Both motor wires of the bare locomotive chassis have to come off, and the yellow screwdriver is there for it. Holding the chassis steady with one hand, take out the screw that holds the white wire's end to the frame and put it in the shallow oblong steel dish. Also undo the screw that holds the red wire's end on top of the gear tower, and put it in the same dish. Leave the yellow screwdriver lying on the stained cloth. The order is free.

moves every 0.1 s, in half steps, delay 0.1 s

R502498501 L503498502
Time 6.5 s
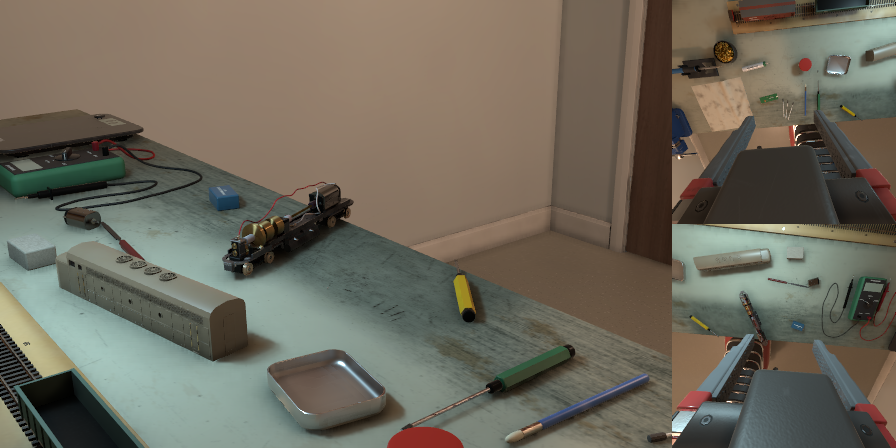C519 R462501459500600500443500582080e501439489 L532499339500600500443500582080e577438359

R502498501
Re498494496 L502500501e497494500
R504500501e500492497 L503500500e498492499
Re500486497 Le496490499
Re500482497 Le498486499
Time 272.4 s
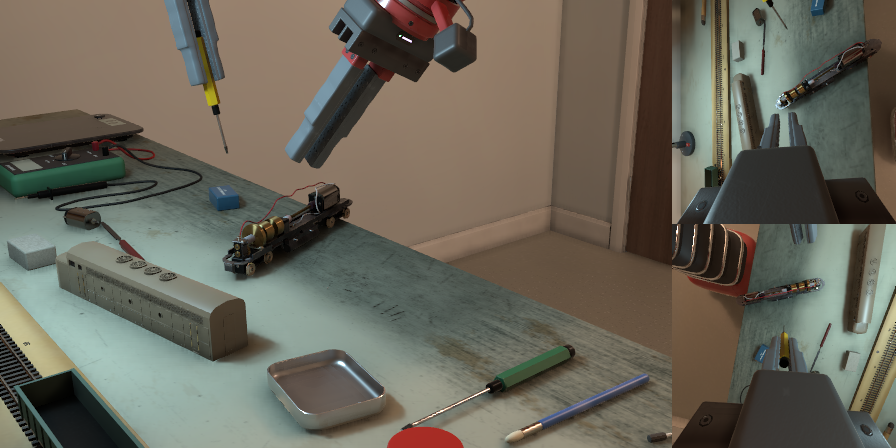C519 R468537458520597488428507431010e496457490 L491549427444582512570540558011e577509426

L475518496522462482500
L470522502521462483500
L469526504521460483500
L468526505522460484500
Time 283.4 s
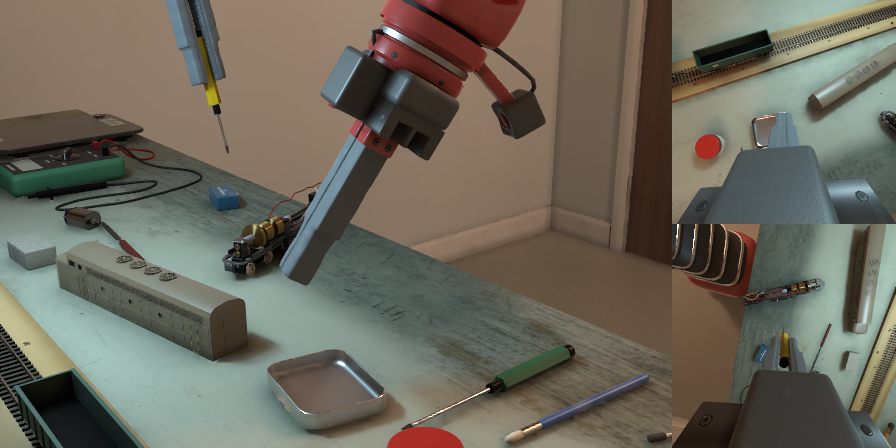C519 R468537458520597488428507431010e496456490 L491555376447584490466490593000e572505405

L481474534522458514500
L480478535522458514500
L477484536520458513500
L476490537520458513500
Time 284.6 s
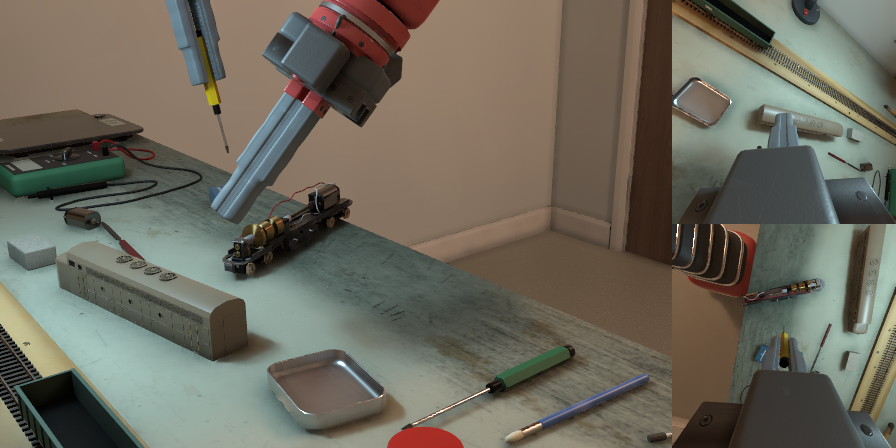C519 R468537458520597488428507431010e496456490 L478550394440576477423451540000e567504425

L475502539520458516500
L473498537522458514500
L473498537522458514500
L476502537520458513500
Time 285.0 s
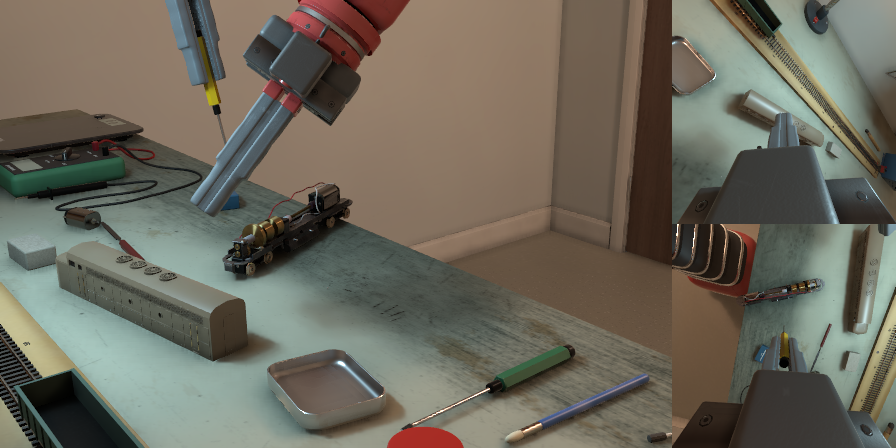C519 R468537458520597488428507431010e496456490 L473551401439574472421441515000e564503430

L476502537520458513500
L474500536519460515500
L477500536519464515500
L482500529516468512500
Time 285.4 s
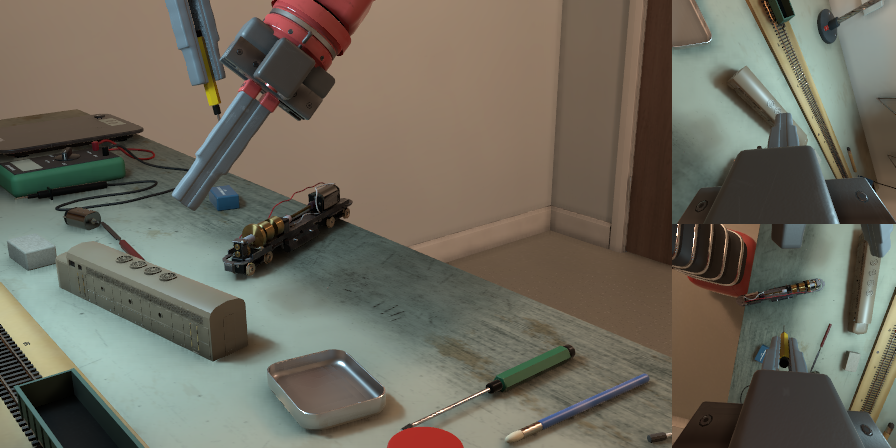C519 R468537458520597488428506431010e496456490 L468552407441573466425435490000e559500434

L487498523514474508500
L490496515511484506500
hold
hold
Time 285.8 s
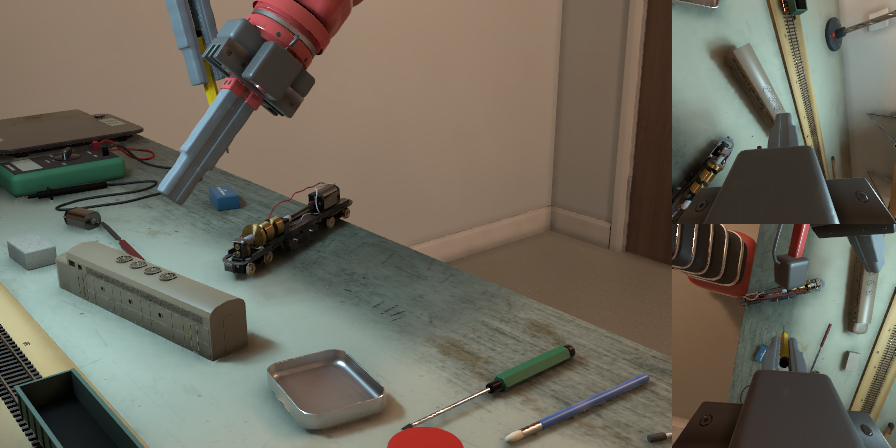C519 R468537458520597488428507431010e496456490 L465552411443573463432432473000e555497437

hold
hold
R520502490 L510502510495508503500
R537506478 L518508522489516507500
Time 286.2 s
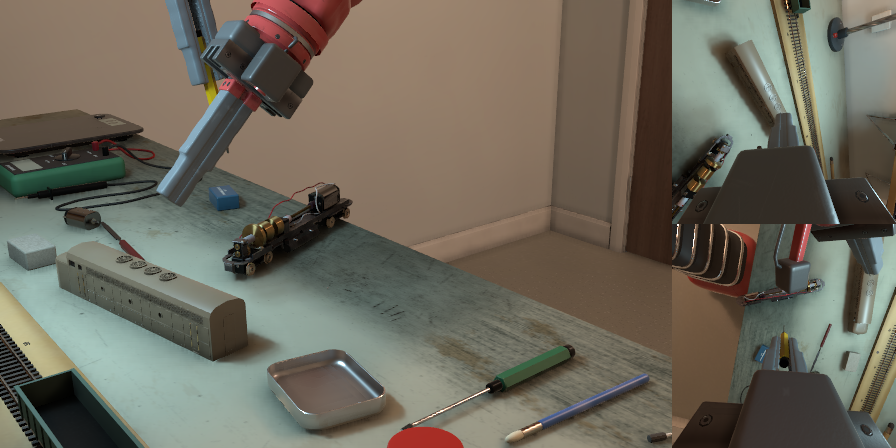C519 R468537458520597488428507431010e496456490 L465552411443573463432432472000e555497437

R558510464 L530516536484526510500
R568512462 L535518543480532512500
R561516464 L536518541480532512500
R550518468 L532514537481530511500
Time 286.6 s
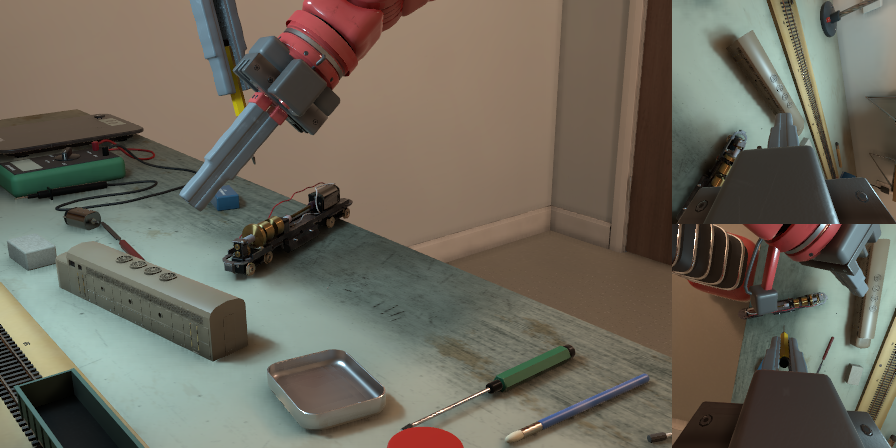C519 R477539453520597488428507431010e501457489 L469555417434567466433427487000e563505440

R536522477 L528516535484526510500
R524526489e496462476 L525512533485524509500
R518528494e488460473 L525514530485522509500
R506518499499502502500e486464479 L520514523489518507500
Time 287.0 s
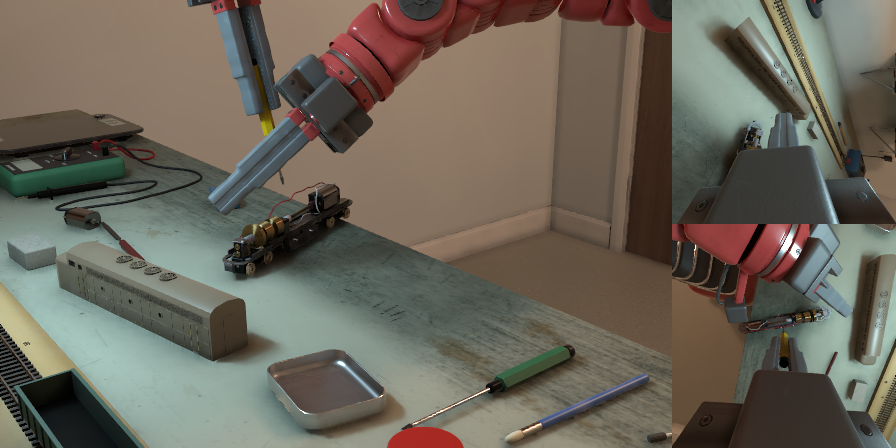C519 R483543449521597488429507430010e504457487 L473558423426560471436423504000e573513444

L516522515493512505500
R502500501 L508524509
L505526504
L504522501
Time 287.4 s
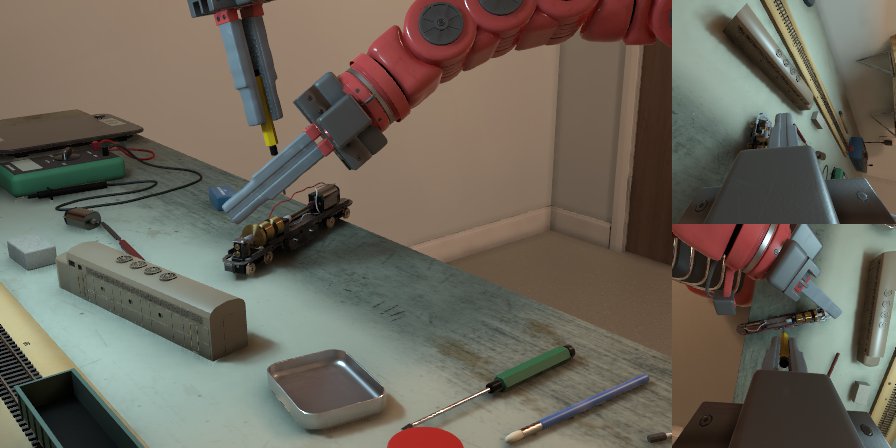C519 R483545449520597487428506431010e502452485 L475561425422557473439422511000e578517444

L504516498
L503510500
L503506500
hold
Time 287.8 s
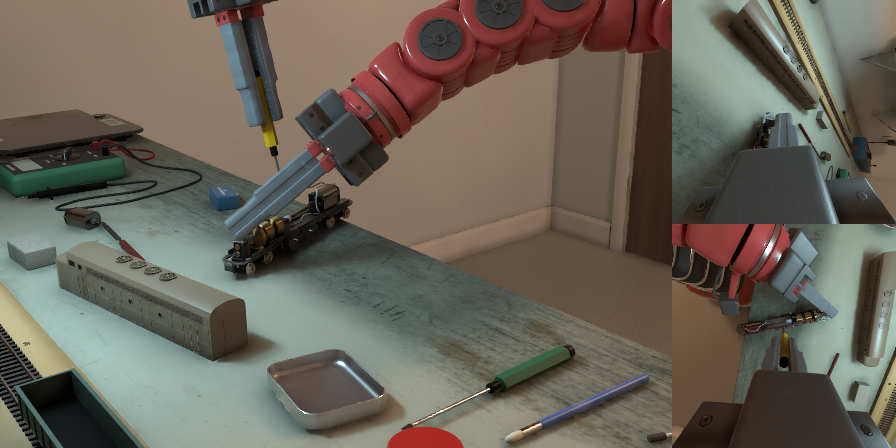C519 R483545449520597487428506431010e503452485 L475565425422557473439422511000e579518444

L503502500
hold
hold
R502506497
R502514497
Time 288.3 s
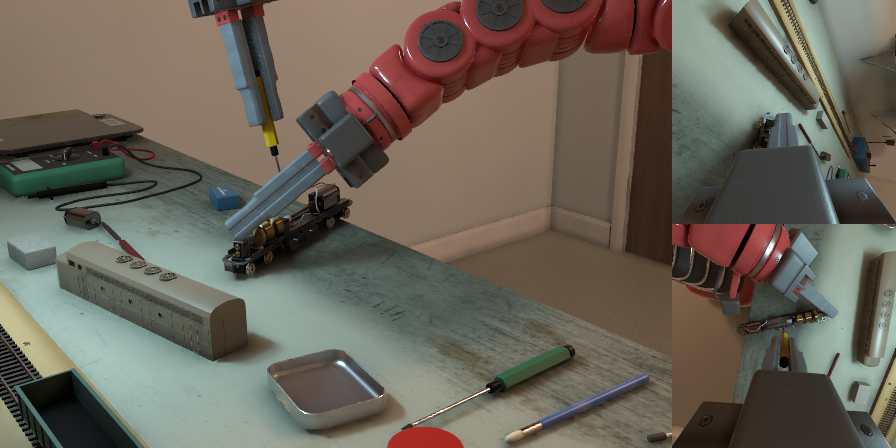C519 R483545449520597487428506431010e502452485 L475565425422557473439422511000e579519443

R505522497
R505522497
R508518496502500501500
R507514498
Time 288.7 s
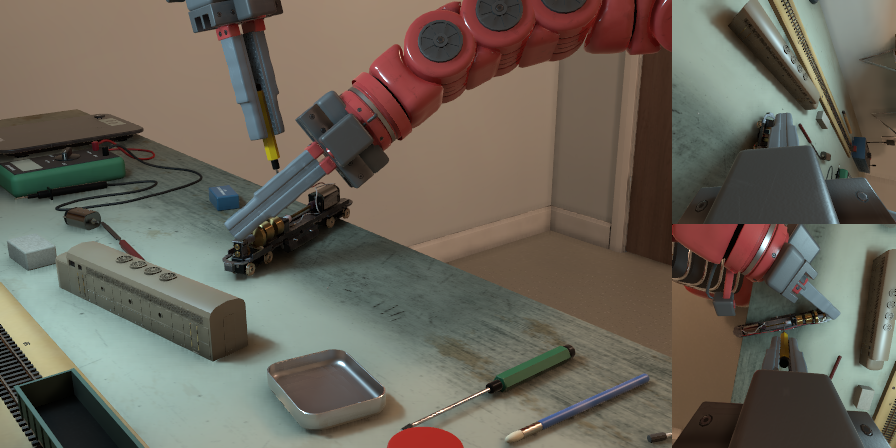C519 R483549449520597487428506431010e502454484 L475565425422557473439422511000e579519443

R507510498
R504508498
hold
hold
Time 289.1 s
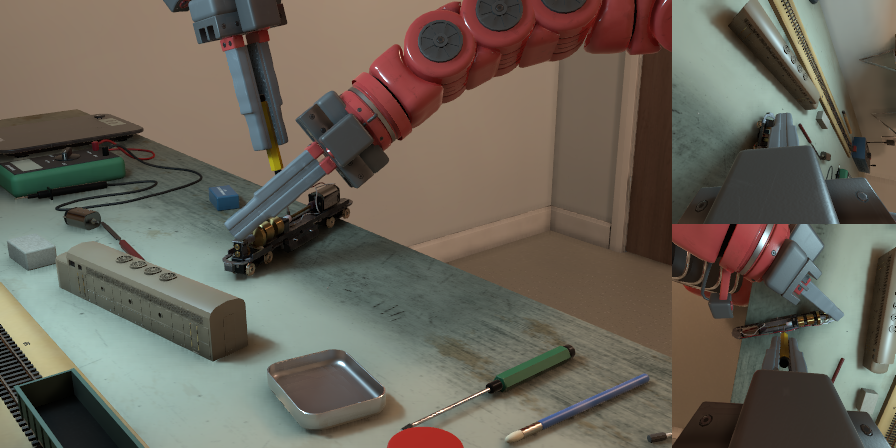C519 R484551449520597488428506431010e502456483 L475565425422557473439422511000e579519443

hold
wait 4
R501498498
hold
hold
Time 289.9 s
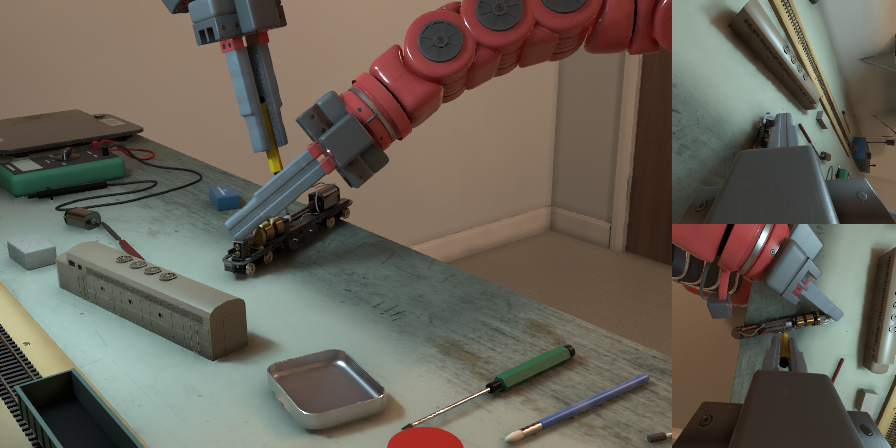C519 R483552448520597488428506431010e502456483 L475565425422557473439422511000e579519443

hold
R503498500
R503500500
R506502499
hold
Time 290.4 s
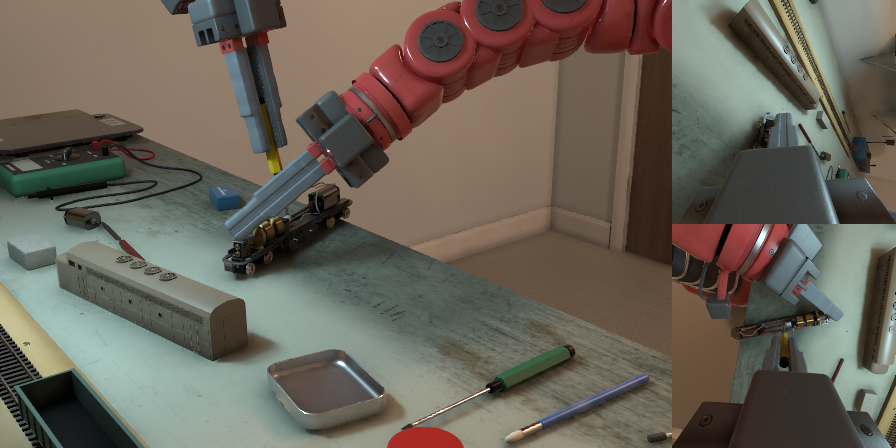C519 R483552448520597488428506431010e502456482 L475565425422557473439422511000e579519443

hold
R503498500
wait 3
R503498500
R503500500
hold
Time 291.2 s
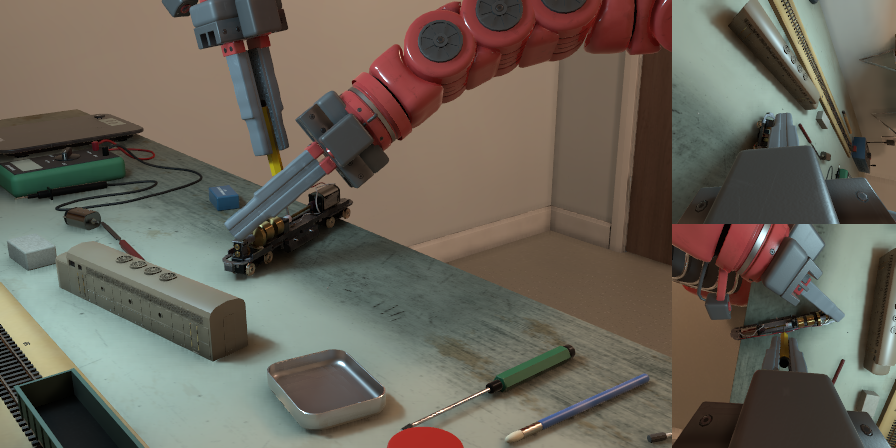C519 R484552448520597488428506431010e502456482 L475565425422557473439422511000e579519443

hold
hold
R503498500
hold
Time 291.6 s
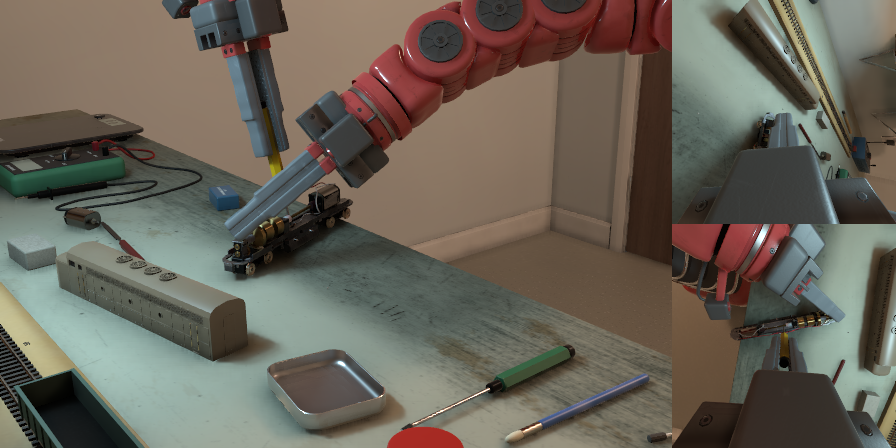C519 R484553448520597488428506431010e502457482 L475565425422557473439422511000e579519443

hold
hold
R501498498495472503500e498502499
R503498500488444509500e497502495
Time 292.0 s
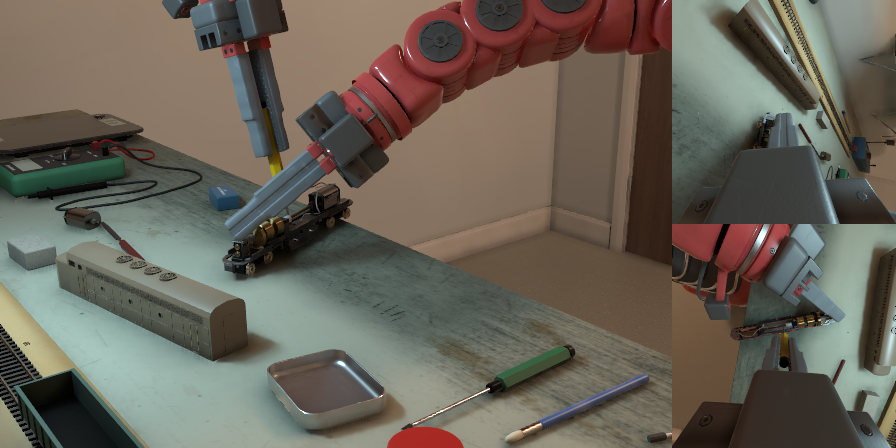C519 R484553448520597488428506431010e502457482 L475565425422557473439422511000e578519443

R501498498484422510500e497500495
R503498500481418511500e497500500
R501498498487438507500
hold
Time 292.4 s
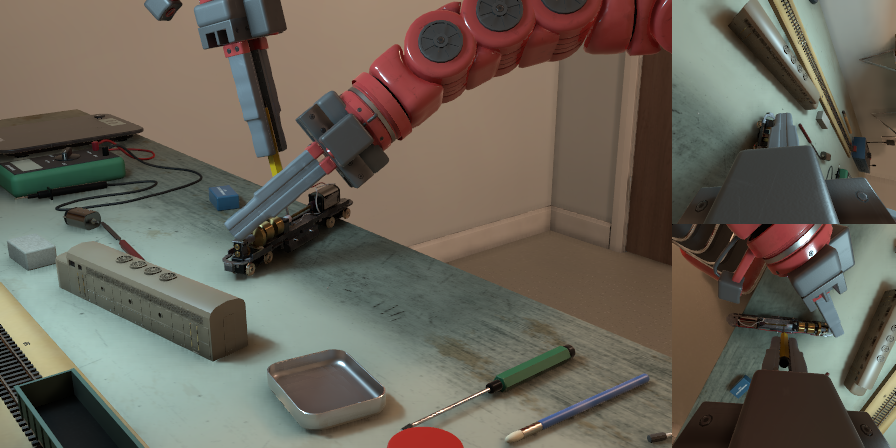C519 R484553448520597488456498410010e502457482 L475565425422557473439422511000e578519444

hold
hold
hold
hold
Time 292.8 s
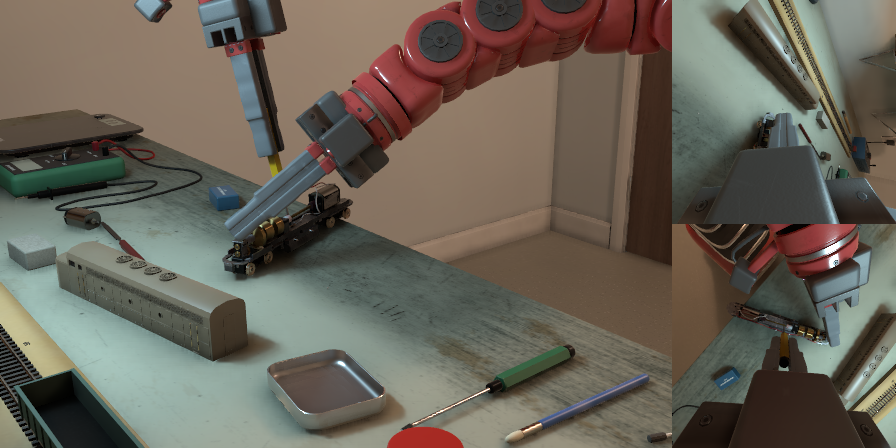C519 R484553448520597488470494405010e502457482 L475565425422557473439422511000e579519443

hold
hold
R503500500
hold
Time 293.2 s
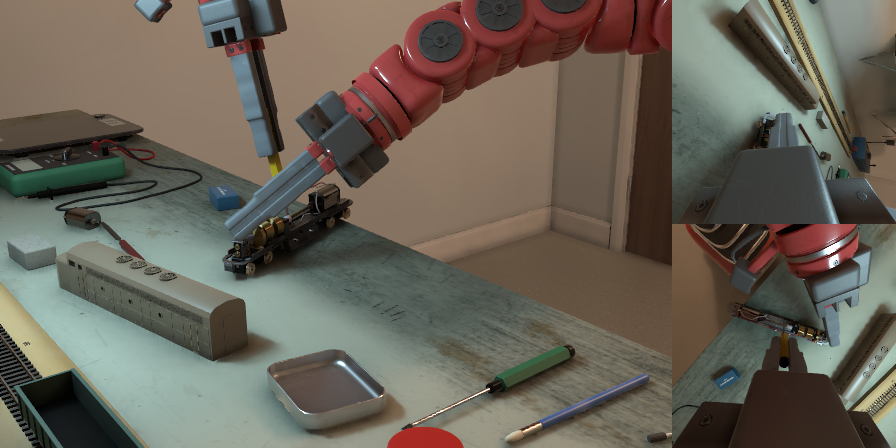C519 R484553448520597488470494405010e502457482 L475565425422557473439422511000e578519443

hold
R504500498493470505500
R504500498488440509500
R504500498483416512500
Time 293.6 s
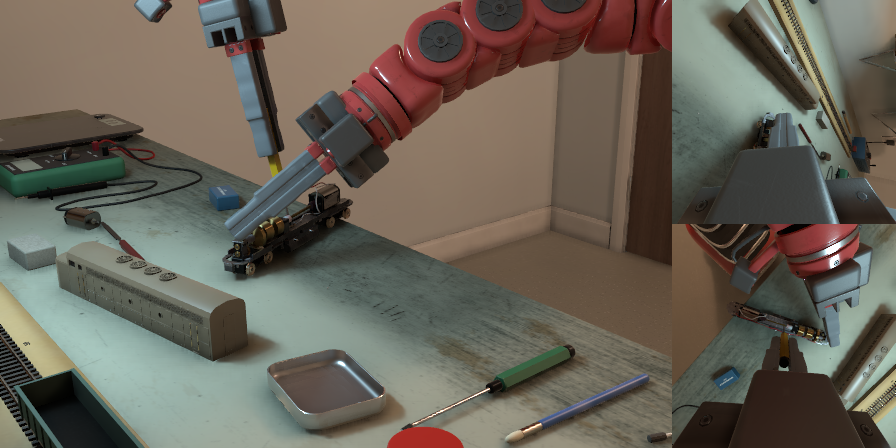C519 R484553448520597488473493404010e502457482 L475565425422557473439422511000e578519443

R504500501481412511500
R503500500487434507500
R503500500492462504500
hold
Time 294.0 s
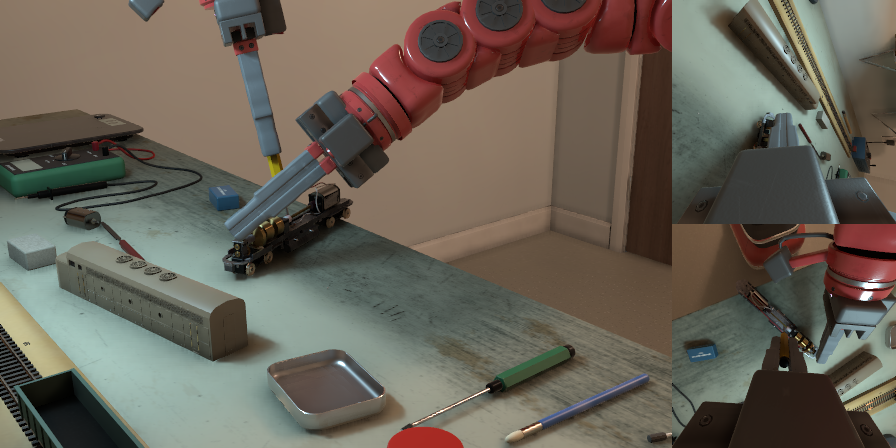C519 R484553448520597488518484403010e503460484 L475565425422557473439422511000e578519443

hold
hold
hold
R503498500
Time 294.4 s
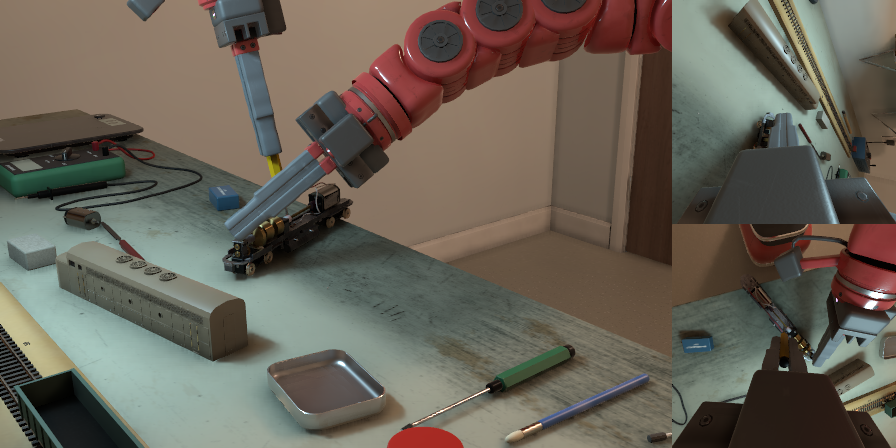C519 R483553448520597488524483404010e503461484 L475565425422557473439422511000e578519443

R503496500
R502494501
R502492501
hold
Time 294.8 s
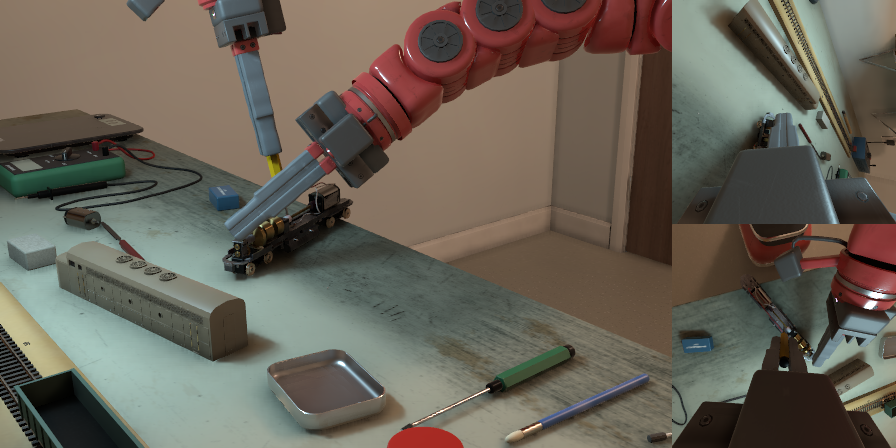C519 R483553448520597488524483405010e503461484 L475565425422557473439422511000e579519443

hold
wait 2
R502496501500502500500
R503496500503508500500
R503498500504522498500
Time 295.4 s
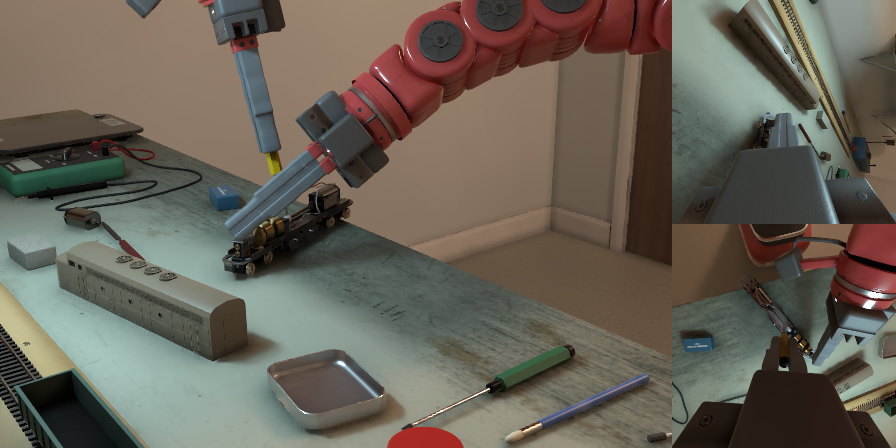C519 R483552448520597487524483404010e503460485 L475565425422557473439422511000e579519443

R506498499508540496500
R504498498513558493500
R503496500515574491500
R501496498519584489500e497494495
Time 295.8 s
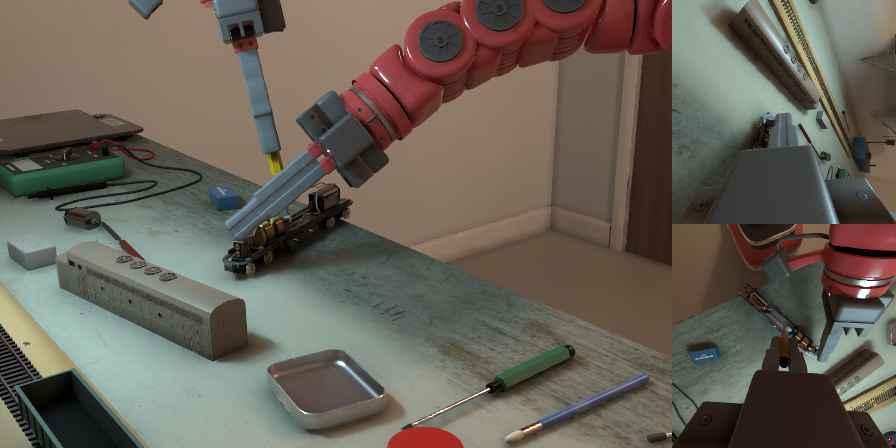C519 R484552448520597488505486401010e503459484 L475565425422557473439422511000e579519443

R501496498519588489500
R503496500519586489500
R502496501516580490500e494492495
R503498502515570491500
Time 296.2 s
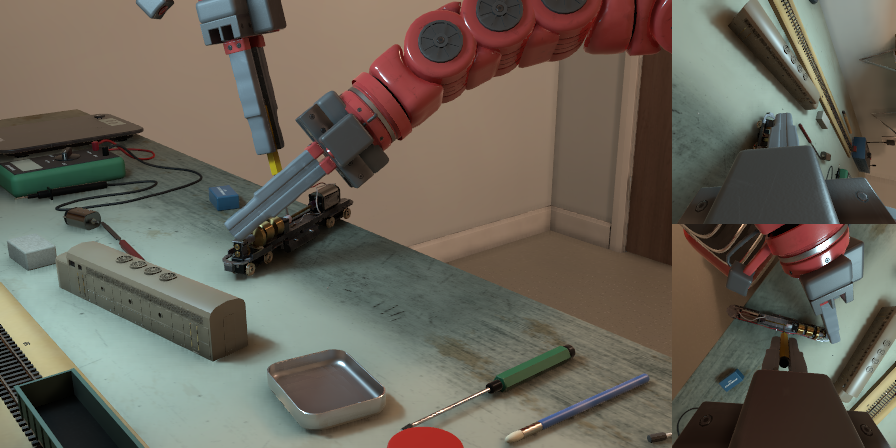C519 R483552448520597488459497409010e502458483 L475565425422557473439422511000e579519444

R503498502511554493500
R503498500508536496500e498500496
hold
R501496498
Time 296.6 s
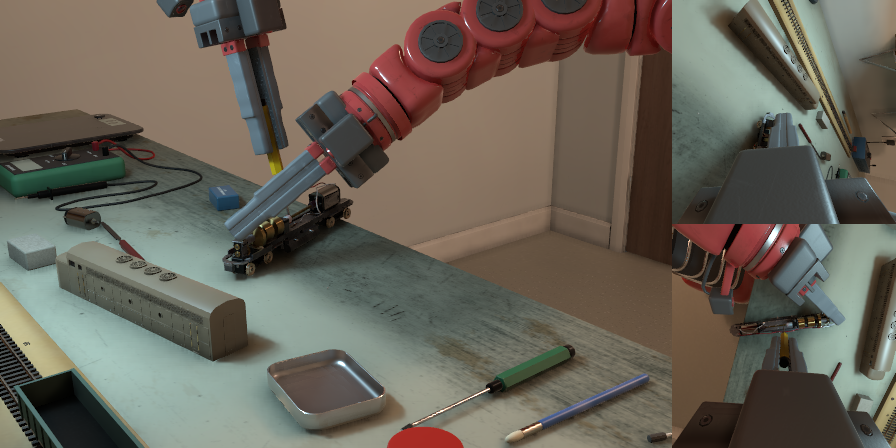C519 R484552449520597488431505428010e502457483 L475565425422557473439422511000e579519444

hold
hold
R504498498
R505500497
R505502497
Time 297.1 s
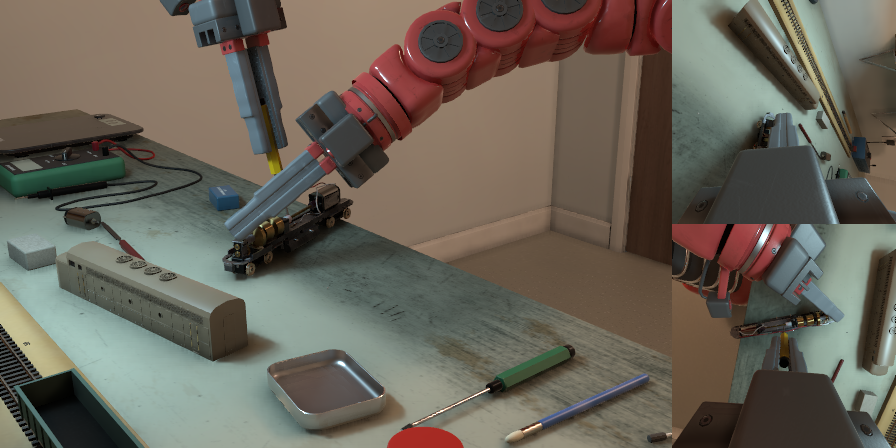C519 R483552448520597488429506430010e502457483 L475565425422557473439422511000e579519444

Re496498492
R506500499e496494492
Re494488488
R503498500
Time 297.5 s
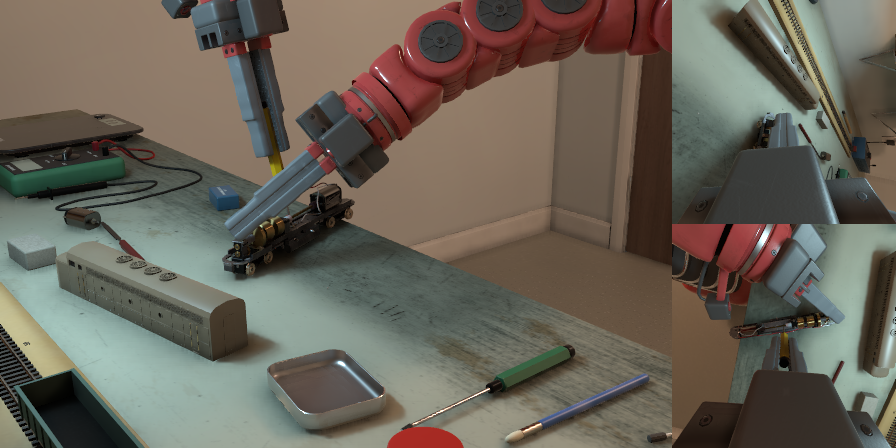C519 R484553448520597488429506430010e502456482 L475565425422557473439422511000e579519444

R503500500
hold
hold
hold
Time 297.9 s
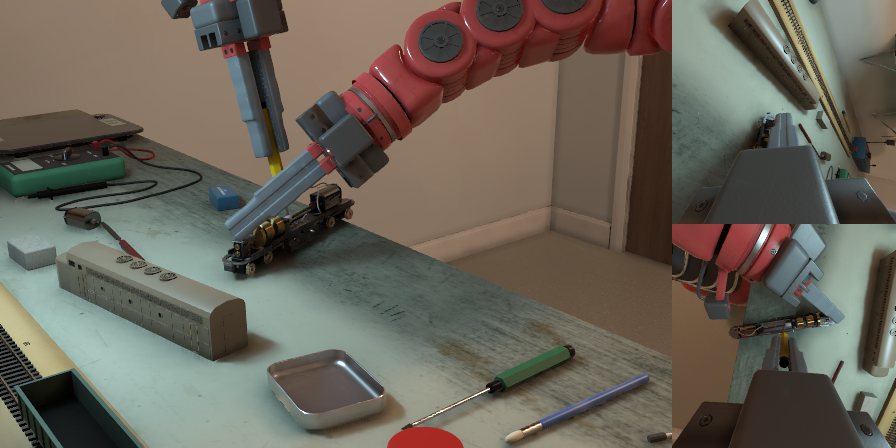C519 R484553448520597488429506430010e502455481 L475565425422557473439422511000e579519444

hold
hold
R503498500
R503496500
hold
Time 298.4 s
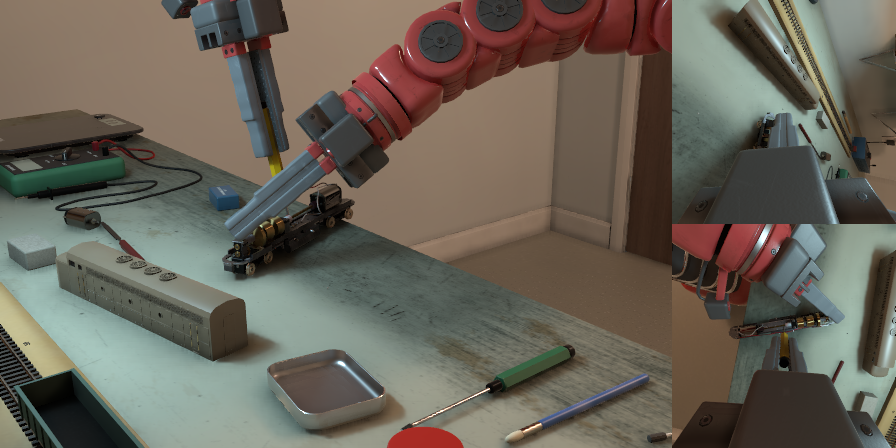C519 R484553448520597488429506430010e502455481 L475565425422557473439422511000e579519444

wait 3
R503498500
hold
R503500500
hold
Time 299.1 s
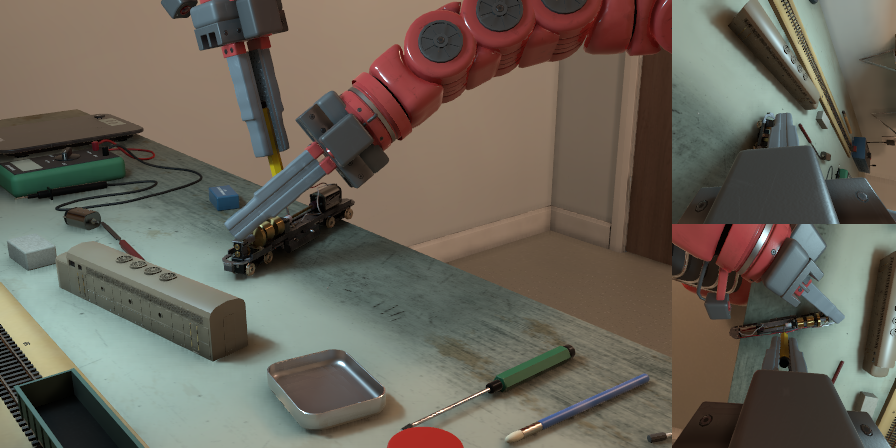C519 R484553448520597488429506430010e502455481 L475565425422557473439422511000e579519444

R503500500
hold
hold
hold
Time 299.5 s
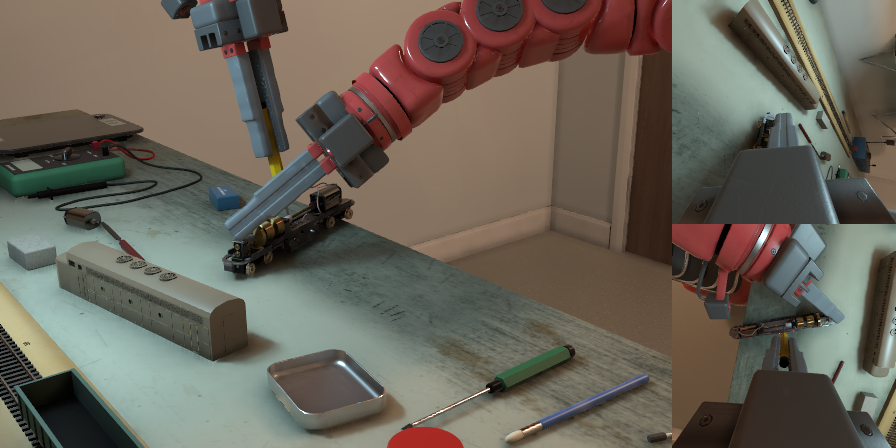C519 R484553448520597488429506430010e501455481 L475565425422557473439422511000e578519444

hold
R504500501495480503500
R503500500491458505500
R503500500488442509500e502516507
R503500500488440509500e498502496
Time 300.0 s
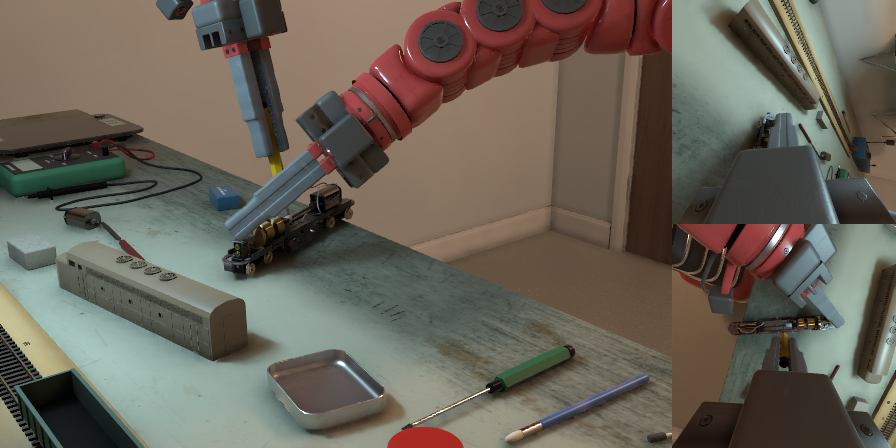C519 R484553448520597487438502421010e502456482 L475565425422557473439422511000e579519444

R500502500491456505500
R501500498495474503500
hold
hold
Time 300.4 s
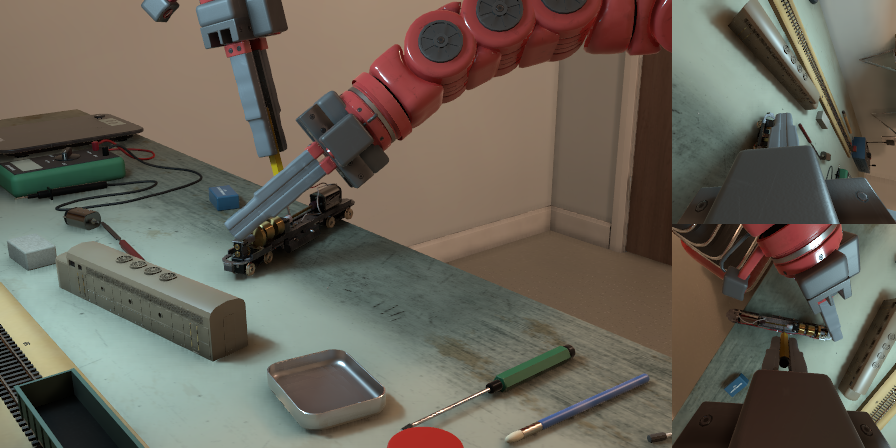C519 R484553448520597487458497409010e502456482 L475565425422557473439422511000e578519443

hold
hold
R501500498498480503500
R501500498492458507500
R501500498488442509500
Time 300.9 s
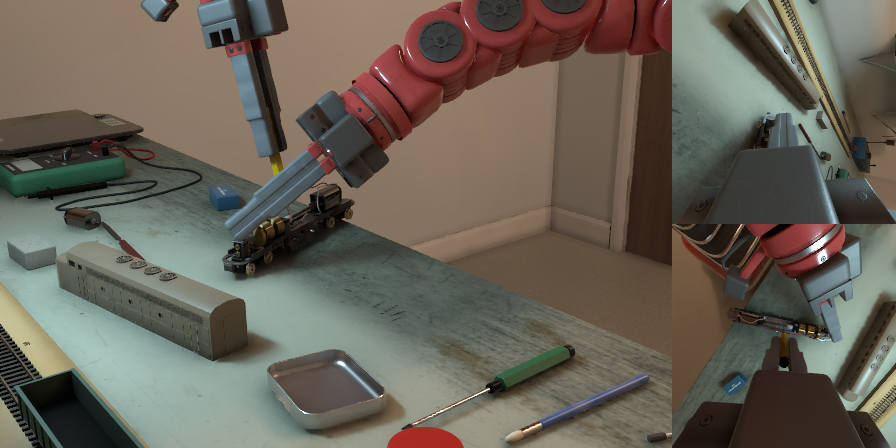C519 R484553448520597488461496408010e502456482 L475565425422557473439422511000e578519443

R500502497487440507500
R501500498489456507500
R504500498493474505500
hold
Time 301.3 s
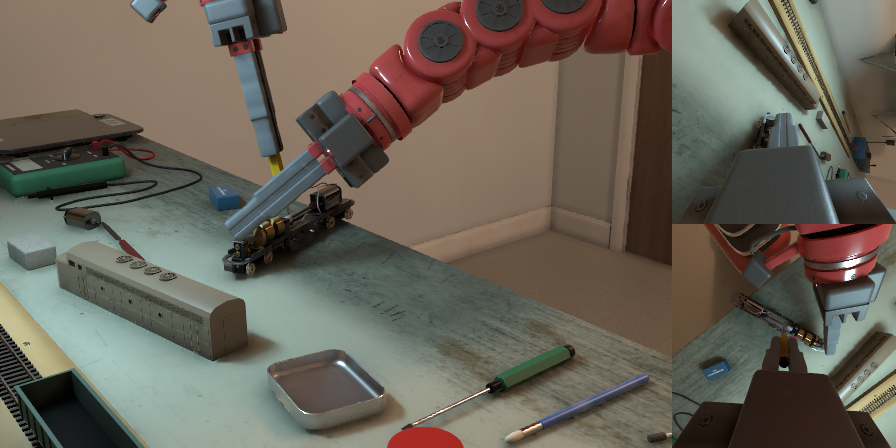C519 R484553448520597488490490401010e502459483 L475565425422557473439422511000e578519443

hold
hold
hold
R501500498
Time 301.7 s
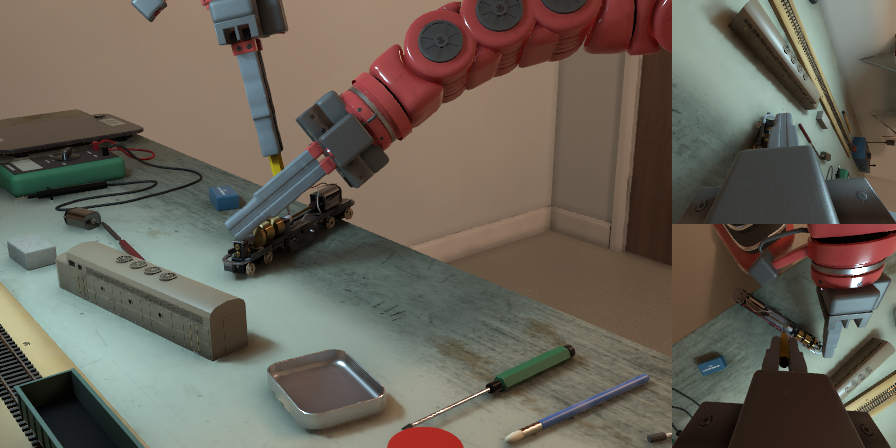C519 R484553448520597487495488401010e503459484 L475565425422557473439422511000e578519443

R501498498
R500496500
R498494499
R498492499
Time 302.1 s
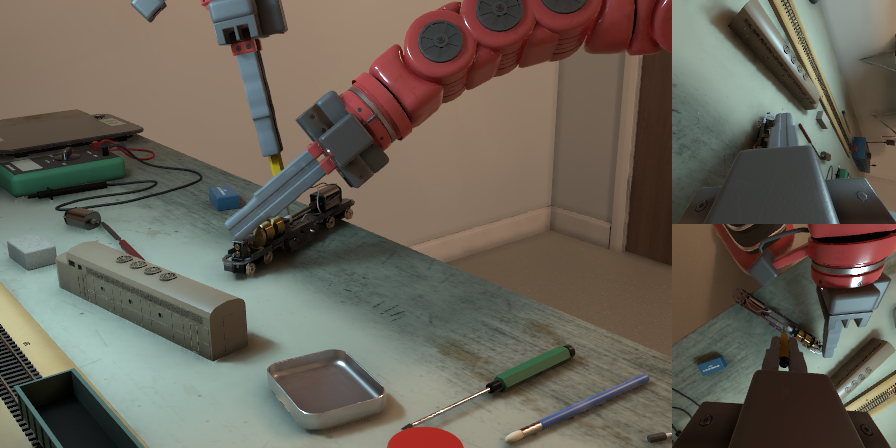C519 R484553448520597487495488401010e503459484 L475565425422557473439422511000e578519443

R500492500
hold
hold
hold
